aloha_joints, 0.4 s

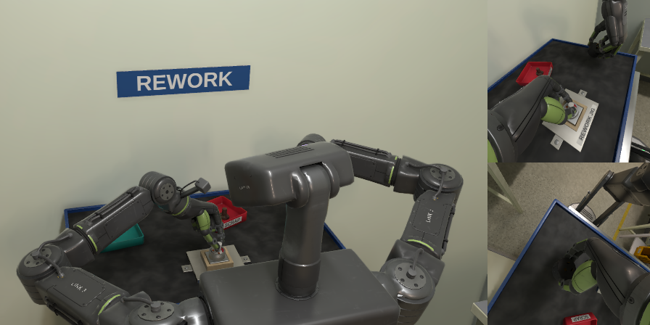R joints 107 47 -98 98 107 -95 -125, 480 -239 66, 53 -3 -85, -84 9 -53, 40, tips 14 17 124, 24 73 125, 7 72 125, -10 43 56, -22 42 51. L joints 79 33 -69 98 93 -64 29, 463 -6 65, -36 -33 -87, -74 67 5, 1, tips 15 -37 124, 16 -61 125, 7 -45 62, -10 -43 56, -22 -42 50. Torso joints 410. Base. Camera -624 340 867, 84 -31 -45, -32 -95 6
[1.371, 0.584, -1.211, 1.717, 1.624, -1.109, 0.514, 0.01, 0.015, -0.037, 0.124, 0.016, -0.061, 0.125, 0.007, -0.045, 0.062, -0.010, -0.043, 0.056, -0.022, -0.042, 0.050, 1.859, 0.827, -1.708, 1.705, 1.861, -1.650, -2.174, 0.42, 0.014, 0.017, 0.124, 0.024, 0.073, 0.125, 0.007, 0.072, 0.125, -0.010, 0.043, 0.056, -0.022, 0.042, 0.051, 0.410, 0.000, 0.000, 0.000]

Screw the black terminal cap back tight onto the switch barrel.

[1.305, 0.625, -1.177, 1.733, 1.652, -1.041, 0.462, 0.00, 0.016, -0.045, 0.121, 0.017, -0.052, 0.122, 0.007, -0.045, 0.062, -0.010, -0.044, 0.056, -0.022, -0.042, 0.050, 1.859, 0.826, -1.708, 1.705, 1.860, -1.650, -2.174, 0.26, 0.017, 0.041, 0.119, 0.021, 0.059, 0.122, 0.006, 0.062, 0.123, -0.010, 0.044, 0.056, -0.022, 0.042, 0.051, 0.410, 0.000, 0.000, 0.000]
